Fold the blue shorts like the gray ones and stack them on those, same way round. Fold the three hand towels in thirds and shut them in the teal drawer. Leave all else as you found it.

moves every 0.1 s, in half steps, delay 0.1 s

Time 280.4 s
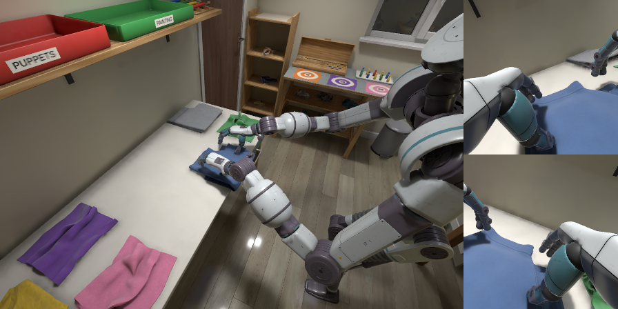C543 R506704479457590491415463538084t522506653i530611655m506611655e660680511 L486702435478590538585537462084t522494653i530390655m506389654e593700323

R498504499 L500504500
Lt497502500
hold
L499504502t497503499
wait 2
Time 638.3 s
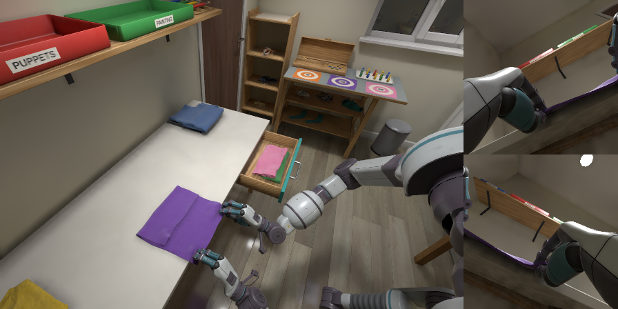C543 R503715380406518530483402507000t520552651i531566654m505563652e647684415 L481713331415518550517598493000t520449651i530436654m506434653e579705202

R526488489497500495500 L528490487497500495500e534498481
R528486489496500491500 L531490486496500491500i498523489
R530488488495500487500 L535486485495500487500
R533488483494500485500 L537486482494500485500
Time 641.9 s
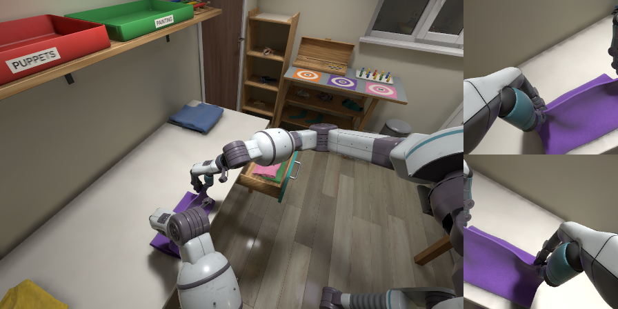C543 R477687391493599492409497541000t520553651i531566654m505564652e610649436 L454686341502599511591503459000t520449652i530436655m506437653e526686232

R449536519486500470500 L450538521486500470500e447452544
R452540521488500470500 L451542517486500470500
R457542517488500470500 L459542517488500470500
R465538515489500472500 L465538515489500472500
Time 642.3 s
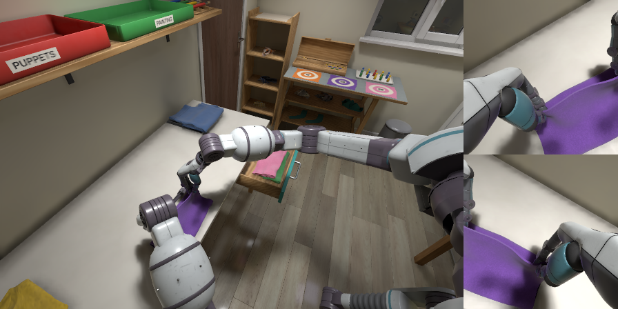C543 R467695394516597482411522540000t520553651i531567654m505564652e594647430 L444694345524597501589479460000t520449652i530436655m506437653e516676243

R472532511490500476500 L472532511488500476500
R478526510491500480500 L480526509489500480500
R484522508493500481500 L485522508491500482500
R489518505494500483500 L489520505492500484500
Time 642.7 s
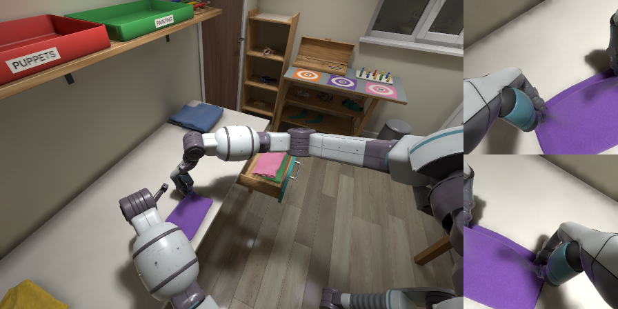C543 R462702397534590473417543537000t520553651i531567654m505564653e579645421 L440701347542590492583458463000t520449652i530436655m506437653e510668257

R494510501495500489500 L492510502495500489500
hold
L500498500
hold
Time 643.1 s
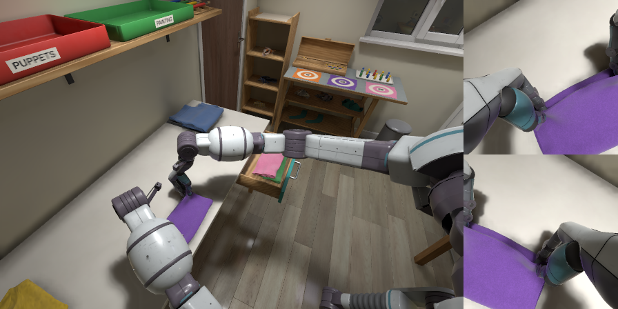C543 R462703397539587471419548535000t520553651i531567654m505564653e576645419 L439702347547588490580453464000t520449652i530436655m506437653e509665260

hold
hold
R498502500
Rt506528487 Li499524488
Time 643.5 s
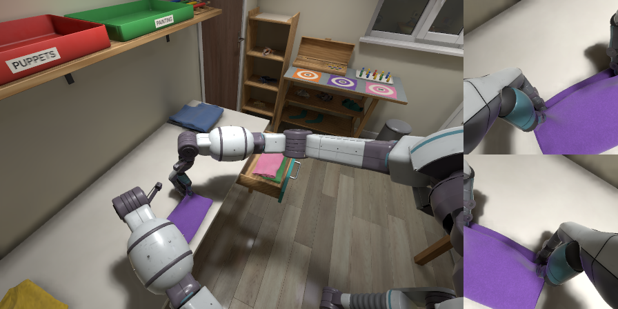C543 R462703397539588471419547536000t520553651i531567654m505564653e576645419 L439702347547588490581453464000t520449652i530436655m506437653e509665260

R500498500503500503500t504519492i498484493m501496498 L500498500501500504500t504478491i499516492m500505497
R500498500503500505500t502504499i498495497m501502500 L500498500501500506500t502493498i500504497m500499500
R500498500503500505500t502491502i499506500m501509502 L502498500503500505500t501507501i500493500m500492501
R498496500502500508500t502492503i499503500m501506502 L502496500504500507500t501505502i501497500m500495502
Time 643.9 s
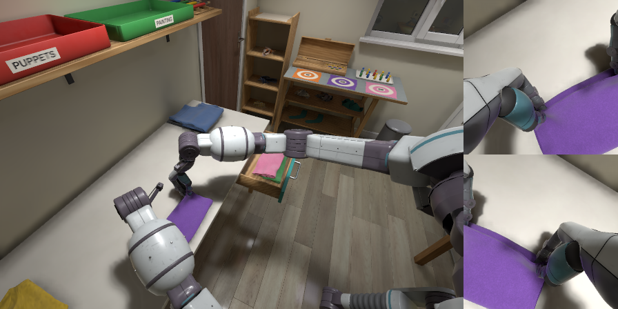C543 R462703397537589473418545536000t520553651i530568655m505566653e577645419 L439702347544589491582456463000t520448652i530433655m506435653e509666259

R496496501504500509500t502488503i499505500m501508501 L500498500504500509500t501509502i500495500m500492502
R496498501505500511500t501494501i500503500m500503500e518500514 L498498500505500511500m500496501
R496496501505500513500t500494500i500505500m500505500 L496496501505500513500t501506500i500494500m500494500
R497496505506500515500t500500499i500501500m500501500 L494496501505500513500t500500499i500499500m500500499
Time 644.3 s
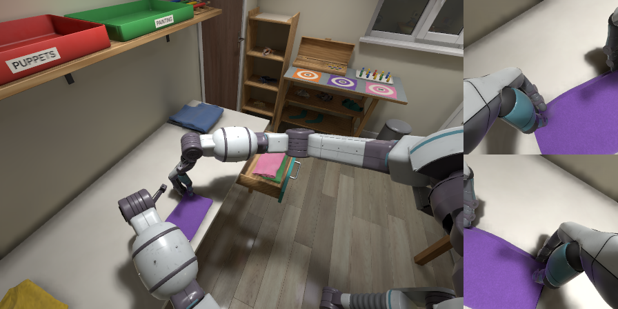C543 R461703397530592476415538538012t522541654i530574654m506574654e579646421 L438702348538592494585463462009t521457654i530428655m506427655e511669256

R495496503506502515500t500497500i500503500m500503500 L495496503507500513500t500502500i500497500m500498500
R495498503506502515500t500499500 L493498504508500515500t500501500i500499500m500499500
R492496502506500515500t500495500i500505500m500505500 L491496504508500516500t500505500i500495500m500495500
R492494502506500517500t500498500i500502500m500502500 L493492504506500517500t500502500i500499500m500498500
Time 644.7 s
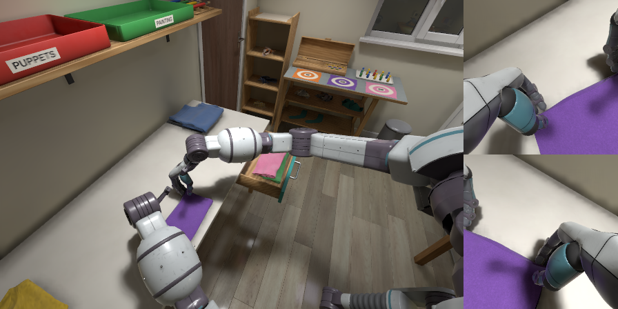C543 R459702398520596480412527540017t522539653i530577654m506577654e583647424 L436701349528596499588474460014t521459653i530425655m506425655e512671252

R492488502507500519500t500496500i500504500m500504500 L494488501509500518500t500504500i500496500m500496500
R497484503509500520500t500498500i500502500m500502500 L496484501509500520500t500502500i500499500m500499500
R499478502510500522500t500495500i500505500m500505500 L498480499510500522500t500505500i500495500m500495500
R501476498510500524500t500498500i500502500m500501500 L502476500510500522500t500501500i500499500m500499500
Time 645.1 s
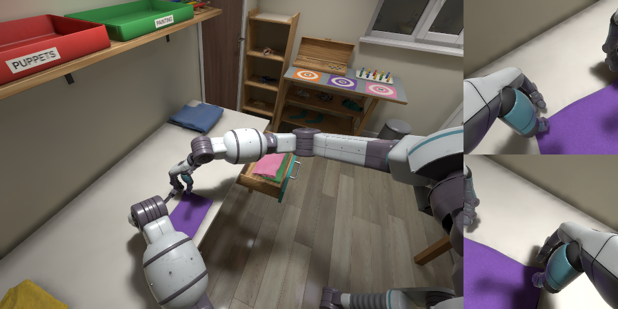C543 R457699399505599487409510541026t521535653i530581654m506582654e589649427 L434697349512599506591491459022t521463653i530421655m506421655e515675247

R511474495511500528500t500496500i500504500m500504500 L511474495513500528500t500504500i500496500m500496500
R522470490514500531500t500498500i500501500m500502500e558512524 L520470491514498531500t500501500i500499500m500499500e531532445
R536470487515500535500t500495500i500505500m500505500e569514526 L535470483517498535500t500505500i500495500m500495500
R545468480515500535500t500498500i500501500m500501500 L545466480517500535500t500501500i500499500m500499500
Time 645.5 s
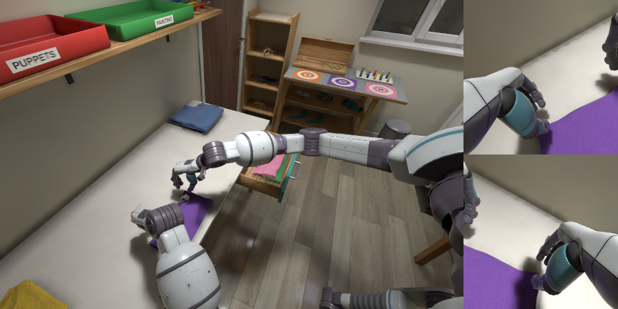C543 R460692398483598497410485540033t521531653i530585654m506585654e601651431 L437691348491598516590515460029t521466653i530417655m506417655e521681236

R552478478515500535500t500496500i500504500m500504500 L552478476515500535500t500504500i500496500m500496500
R554486476515500535500t500493500i500506500m500506500 L554486476515500535500t500506500i500494500m500494500
R558498475515500535500t500490500i500510500m500510500 L558498475515500535500t500510500i500490500m500491500
R561504472515500535500t500499500i500501500m500501500e583544495 L561506472515500535500t501501500i499500500m500500499
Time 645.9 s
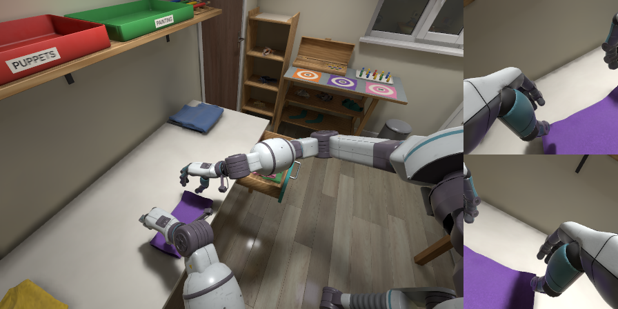C543 R468688394461592506416462538044t521526653i530590654m506590654e613656433 L446687344469592525584539462039t521471653i530412655m506412655e531688226

R569510470515500535500t500499500i500501500m500501500e586546490 L569510470515500535500t501501500i499500500m500499500
R573510469515500535500t500499500i500501500m500501500e589548484 L572512467517500535500t500501500i500499500m500499500
R573512469515502535500t500494500i500506500m500506500e589550475 L572512467517500535500t500506500i500494500m500494500
R567514473515502535500t500494500e585548468 L568514468515500535500t500509500i500491500m500492500
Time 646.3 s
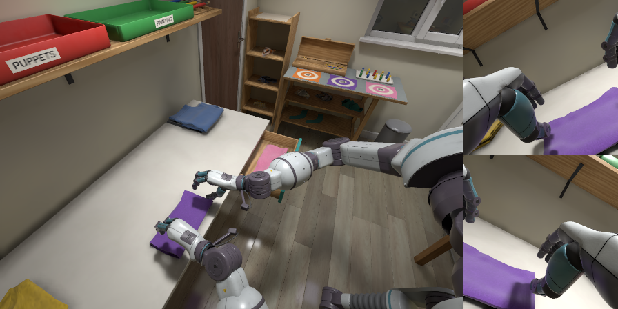C543 R482689388440578515428438532050t521523653i530594655m506594655e631665431 L459688338448578535572562468045t521474653i530409655m506409654e550698214

R563520473515502533500e580546465 L565518471515498533500i500494500
R560524476514500531500e574542465 L559526473514498531500
R556530477514500531500e567540462 L556530477514500531500
R550534479514502530500e557534463 L550532479512500530500e678534551
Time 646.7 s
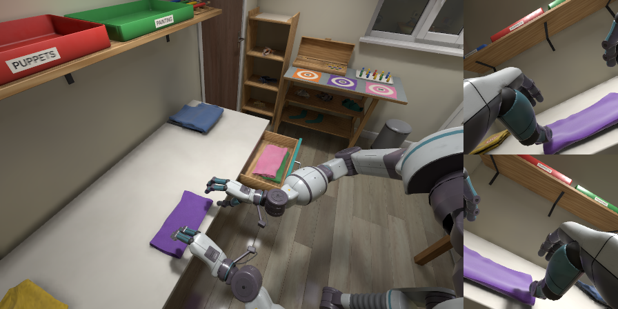C543 R494691382424560522444421524059t521518653i530598654m506598654e647674425 L471690333432560543555580476059t521482653i530402655m506402654e578706208

R537532484510502524500 L537528482510498524500e664524576
R522526490507500519500 L524532490506498517500e624514572
R515524494506500515500 L517534494505498511500e543500508
R515526494508502515500 L516532492505498513500e470488438
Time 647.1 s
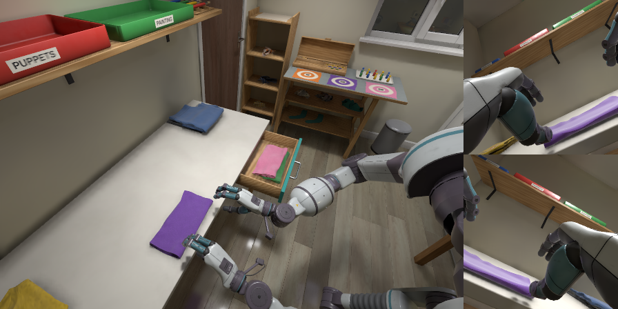C543 R502696379414545526459411518059t521518653i530598654m506598654e657680418 L479696330423545546541589481060t521482653i530402655m506402654e609711218

R516530492508502516500 L515528488509498518500e434480412
R520540489509500520500 L520538489510500522500e428478419
R517548494510500522500 L517544496510502524500e429480440
R514550497509500520500 L514548498510502522500e439484462
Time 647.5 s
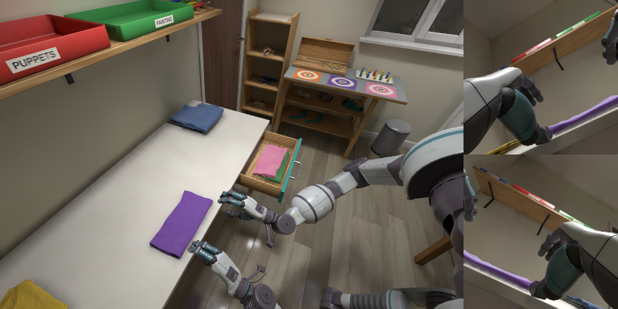C543 R505703377409530529472405512059t521518653i530598654m506598654e658684414 L483702327418530548528595488060t521482653i530402655m506402654e596707202

R506532499505500513500 L506530499e461490483
Le484496494
L500500500500500500500
hold
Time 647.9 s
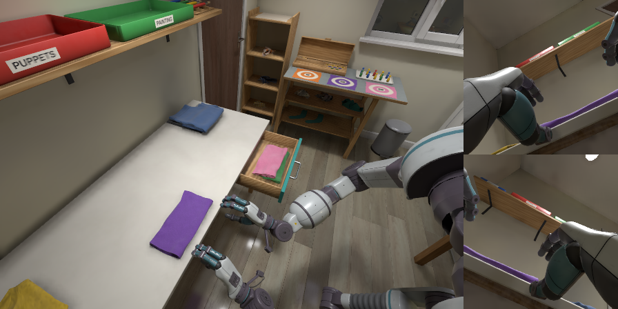C543 R506707377408524530478403510059t521518653i530598654m506598654e657685412 L483706327416524549522597490060t521482653i530402655m506402654e591705200

R500500500
hold
hold
L498500499
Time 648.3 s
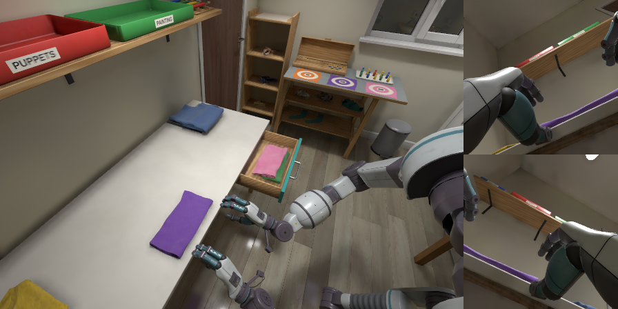C543 R506707377408525530477403510059t521518653i530598654m506598654e657685412 L483706327416524549522597490060t521482653i530402655m506402654e590706200

R498500500
hold
L500502500
hold
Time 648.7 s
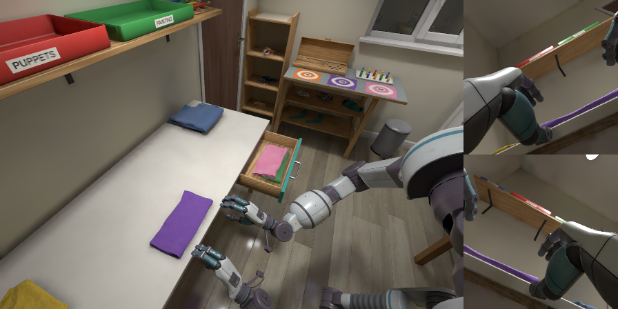C543 R506707377408525530477403510059t521518653i530598654m506598654e657686412 L483706327416524549522597490060t521482653i530402655m506402654e590705199

hold
R491512504501500504500i500501500 L491510504501500504500i500499500
R480524509501500506500m500501500 L480520509501500506500m500499500
R470528514501500506500 L472526511501500506500
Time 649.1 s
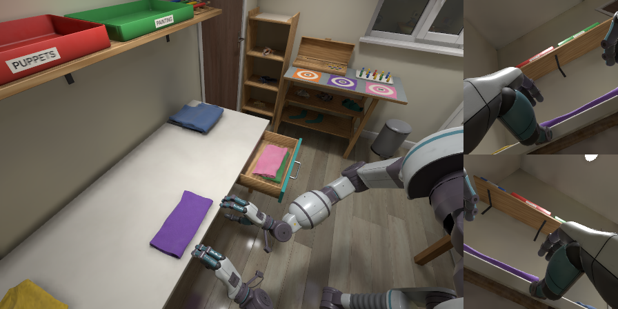C543 R505709378407523530479403509060t521518653i530598654m506598654e656686412 L482707328416522549520597491060t521482653i530402655m506402654e589705200

R467524517503500505500t500499500i500501500 L470522512503500505500t500501500i500499500
R469522514503500505500 L470520514503500505500
R467516515501500506500 L469514514501500506500e472504528
R461510518 L463510518
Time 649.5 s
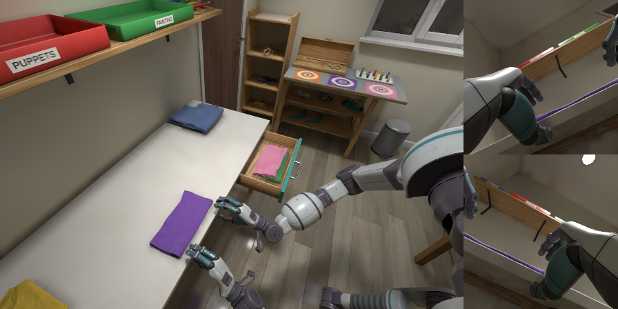C543 R497714381406518530484402507062t521517653i530599654m506599654e648689409 L475712331415517550516599493062t521483653i530401655m506401654e580706205

R455508520t500501500i500499500 L457508519t500499500i500501500
R452506521 L454504520
R452506521i500500501 L454506520
R457504519i500499500m500499500 L457506519m500501500
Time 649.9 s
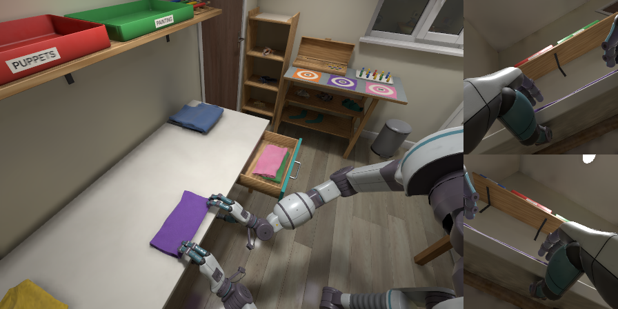C543 R487715386406517530484401507061t521517653i530598655m506599654e640690407 L466713335415517550515599493061t521483653i530402655m506401654e573706211

R465506517t500502500m500498500 L465506517t500499500i500501500
R474508511t501504500i500497500 L474508511t500496500i500503500
R481512507t500501500 L481510507t500499500i500502500m500501500
R489516505t500503500i500498500m500499500 L489516505t500496500i500503500m500502500
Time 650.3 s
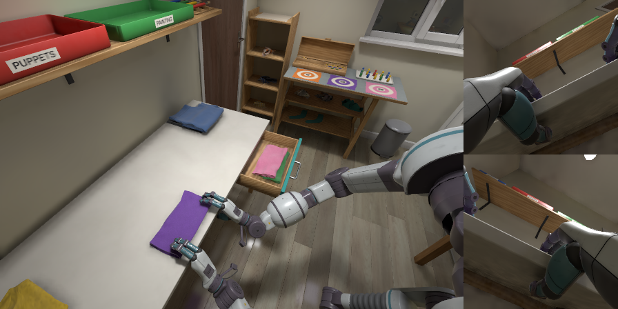C543 R481717388406517530484402507056t521520653i530596655m506597654e635690406 L459715338415517550515599493057t521481653i530404655m506402654e568705215

R493516504t500500501i500500499 L493516504t500499500i501500500
R496510501t500500501 L497510503t500499500
R498506500t500499500i500501500 Lt500501500i500499500
hold
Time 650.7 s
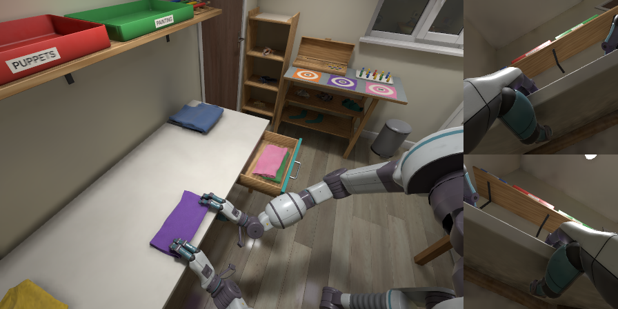C543 R480719389406517530484402507057t521520654i530597654m506597654e633691405 L459717338415517550515599493056t522480653i530404655m506404654e567705216

hold
Rm500499500
Ri500499500
R500502500 L500502500
Ri500498500
hold
R498502500m499498500 L498502500
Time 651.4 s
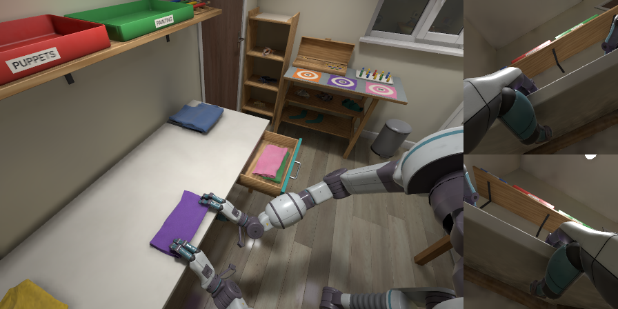C543 R480719389406517530484402507057t521519653i530597655m506597655e633691405 L459717338415517550515599492056t521480653i530403655m506403654e567705216

hold
R500504500 L500502500
L500502500
hold
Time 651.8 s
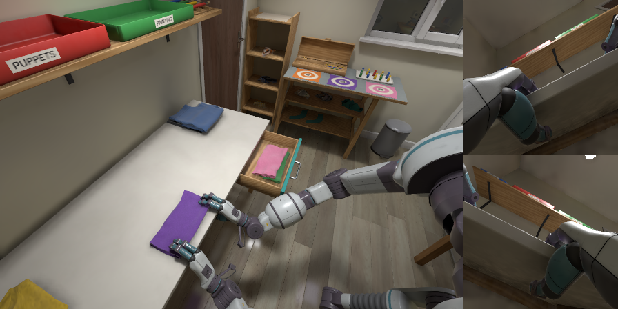C543 R480720389406517530484402507056t521519653i530597655m505597655e633691405 L459718338415517550515599492056t521480653i530403655m506403654e567705216

Rm500498499 Li500501500
Rm501497499
L500502500
Ri500498500 Lm500501500
Li500501499
L498502500m500502500
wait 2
R507504496 L508502498i500502500
R516504492 L517502494
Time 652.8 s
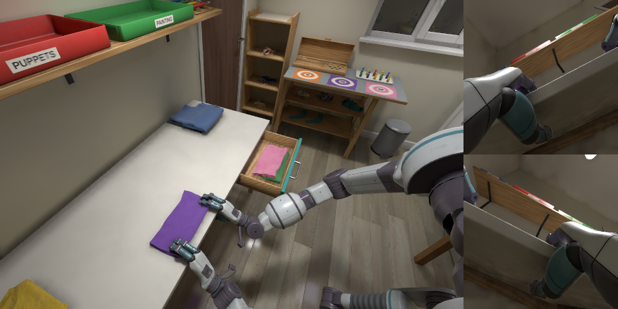C543 R480720389406517530484402507056t521519653i530596655m506597654e633691405 L458718338415517550515599492056t521480653i530403654m506403655e567705217

R528502489 L526502487
R533502485i500497500m500496500 L531500486m501502499
R537504484 L533500483i500502501
R537502484 L535502485
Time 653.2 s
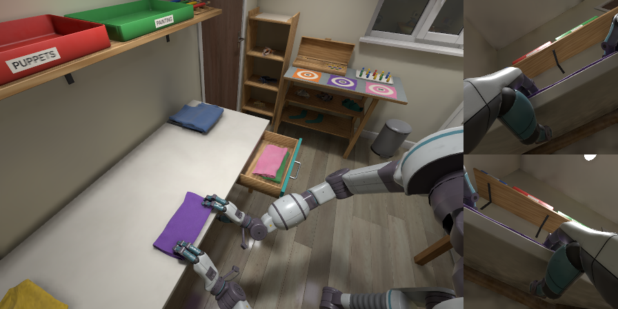C543 R486720386406518530484402508057t521519653i530597655m506597655e639691406 L464718336415517550516598492056t521480653i530404654m506403655e571706212

R537502484m500496499 L535502483
R539504484 L535502485m500503500
R539504484 L535502485m499503500e529502482
R537504484 L533502485
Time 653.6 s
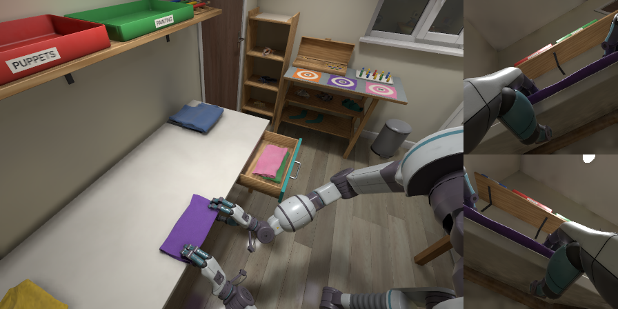C543 R493720383406518530484402507056t521519653i530596655m506596655e645691406 L471718332415517550516598492056t521480653i530404655m507403655e576706208

R530504488i500497499 L528502487i500502499
R520504491 L518500491m500503499
R511504495m499497499 L509502496
hold
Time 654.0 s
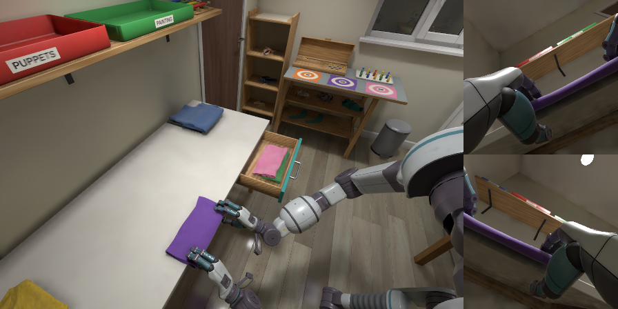C543 R499720380406517530484402507056t521519653i530596654m506596655e648691406 L476718330415517550516598492056t521480653i530404654m506404655e579706205

Li500501500m500502499
hold
Ri500498500
R498502500m500497499 L498500500
R495498503m501497499 L495496503502500500500
R493496504502502500500t500502500i500497500m501499500 L493494504t500498500i500502500m500503500
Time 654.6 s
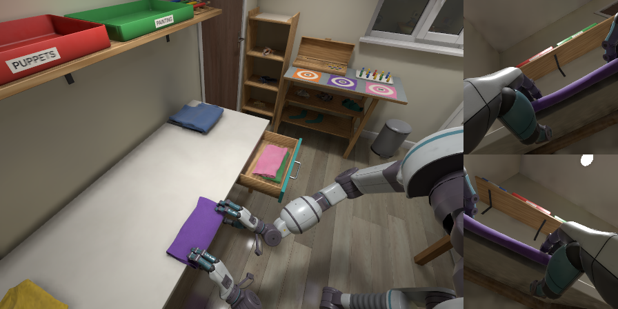C543 R499720380406517530484402507056t521519653i530596654m505596654e648691406 L476718330415517550515599492056t521480653i530404655m506404654e579706205

R493496504t500505500m500499500 L493494504t500495500i500503500m500501501
R496496501t500501500i500500501m500500501 L494494501t500499500i500501500m500499501
R498494500t500502500i500497500m500497500 L498494500t500498500i500503500m500502500
R500494500t500506499i500496499m500498500 L500494500t500495499i500504499
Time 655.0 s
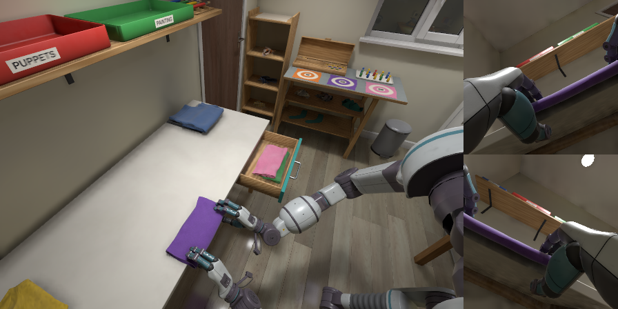C543 R498719381406517531484401506052t521522653i530594655m506596654e647691406 L475717331415517550516599493051t522477653i530406654m506405655e579706206

R502494500t500499500i500498500m500499500 L502494500t500501500i500500501m500501500
R504496499t500502500i500497500m500497500 L502494500t500498500i500502500m500503500
R504496499t500503500i500496500m500495500 L503494497t500497500i500504500m500505500
R506494499t500504500i500495500m500493500 L505494497t500496500i500506500
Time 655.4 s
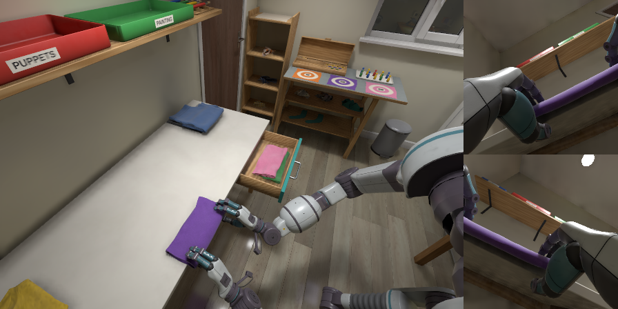C543 R498717381407517531484402507047t521524653i530591655m506593654e648690407 L476715331415517550516599493047t522476653i530409655m506408654e579705205

R506492499t500504500i500495500 L505494497t500496500i500505500m500505500
R507494496t500503500i500495500m500495500 L508494498t500495500i500505500m500505500
R505494497t500503500i500495500m500495500 L508494498t500497500i500505500m500505500
R508496498t500505500i500495500m500495500 L508496498t500495500i500505500m500505500
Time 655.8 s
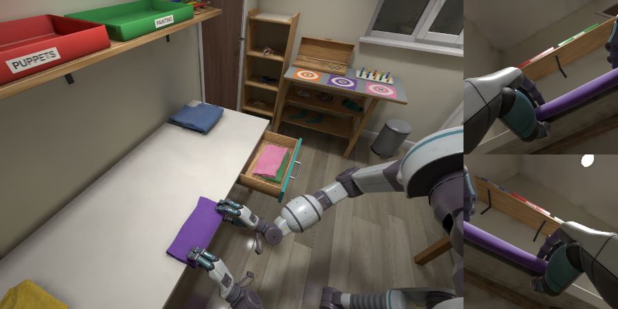C543 R499716380407517531484402507036t522529653i530585655m506586655e650690407 L477714330415517550516599493035t522470653i530415655m506414654e580705204

R506494499i500495500m500495500 L505496497i500505500m500505500
R505496497t500505500i500495500m500495500 L505496497t499495500i500505500m500505500
R503496497t500504500i500495500m500495500 L504496499i500505500m500505500
R504496499t500506500i500495500m500494500 L504496499t500495500i500505500m500505500
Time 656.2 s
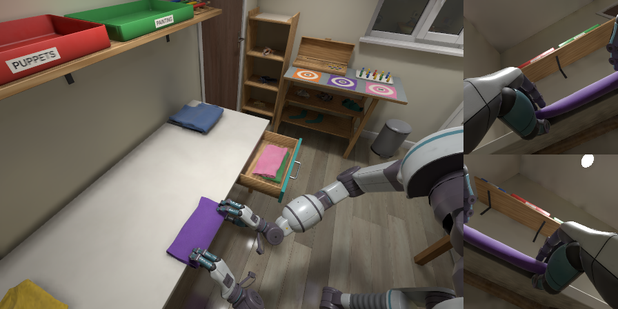C543 R500715380407517531484402507027t522533653i530580655m506581655e650690408 L478713329415517550516599493026t522467653i530421655m506420655e581705203

R504496499t500504500i500494500m500494500 Li500505500m500505500
Rt500504500m500495500 L502498500t500496500m500505500
Rt500504500 Lt500496500
Rt499504500m500498499 Lt500496500
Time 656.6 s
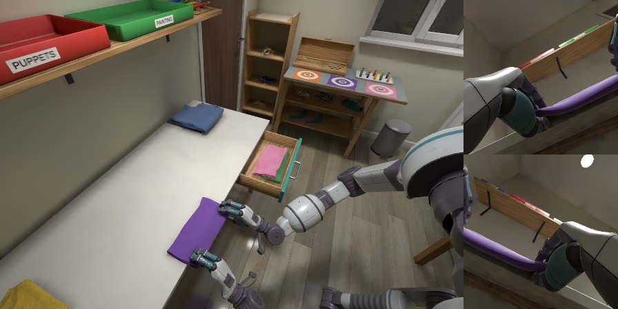C543 R501714379406517531484402507015t522539653i530574655m506575655e651689408 L479712329415517550516599493015t522461653i530426655m506426655e581705202

Rt500508498i500493498m500495498 Lt500497499i500504499m500502499
R500500500t502521493i499483494m500490496 L502500500t501483495i500513496m500507497
Rt504532486i499476490m501486494 Lt503471489i499522492m501512495
R502500500t504532486i499476490m501486494 Lt504467486i499523490m501513495
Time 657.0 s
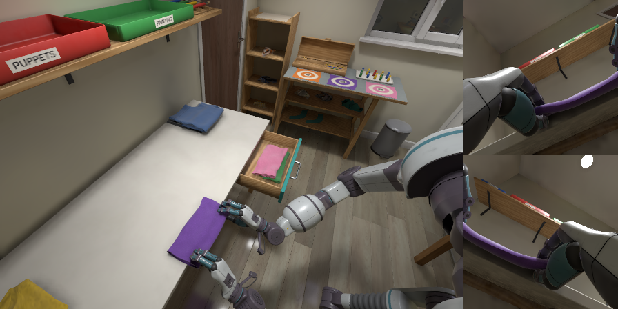C543 R501714379406517531484401507005t522545652i529570654m505572654e651689408 L479712329415517550516599493006t522456652i530430654m506428654e581705202

Li499523490m501512495
Lt504468486i500523490m500512495
Rt506531486i504476489m501487494 Li500524489
Lm500513494
